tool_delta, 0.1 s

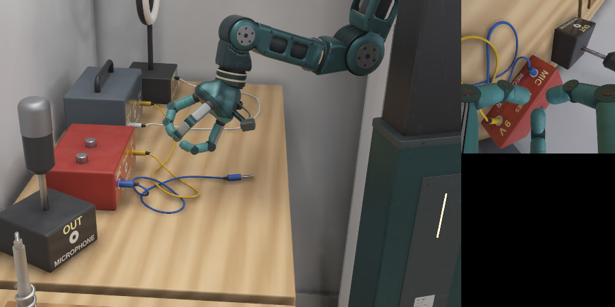R -93 528 1122, -70 60 -38, -60 -79 -14, 22, tips 0 -20 136, 17 10 137, -17 10 136. Base. Camera 649, 1 44 90, 100 -3 0

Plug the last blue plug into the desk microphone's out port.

R495474496503492531501t500500500i499500499m500500500 B500500500
